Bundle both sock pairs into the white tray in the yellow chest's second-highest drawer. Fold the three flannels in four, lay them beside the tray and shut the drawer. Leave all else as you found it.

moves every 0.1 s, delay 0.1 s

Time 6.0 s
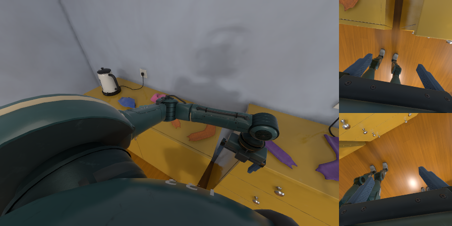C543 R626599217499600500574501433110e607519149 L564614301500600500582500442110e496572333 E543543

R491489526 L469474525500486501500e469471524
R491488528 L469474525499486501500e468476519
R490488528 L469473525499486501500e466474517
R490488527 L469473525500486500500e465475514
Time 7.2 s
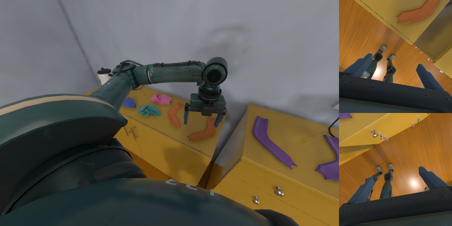C543 R616588243500600500574500432110e612502175 L532588326500600500599500487110e461548349 E543543

hold
B501498501
B502495502
B504491503
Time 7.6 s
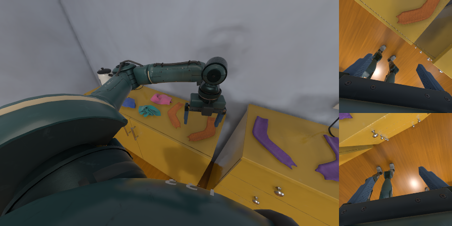C543 R616588243500600500574500432110e612502174 L532588326500600500599500487110e462548348 E543543

B506487504
B507484506
B509481507
B510478508
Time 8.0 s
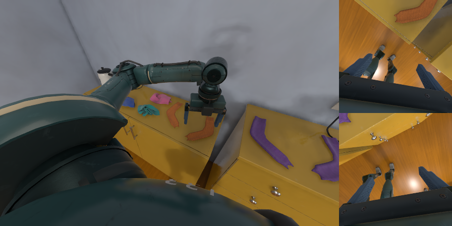C543 R616588243500600500574500432110e612502174 L532588326500600500599500487110e461548348 E543543

R500500500 B512474509
B513472510
B514469511
B515467511
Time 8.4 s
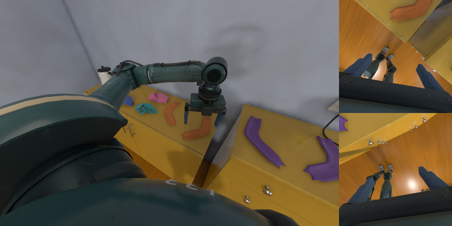C543 R616588243500600500574500432110e614502174 L532588326500600500599500487110e463548348 E543543

B515465512
B516464513
B517462514
B518461514
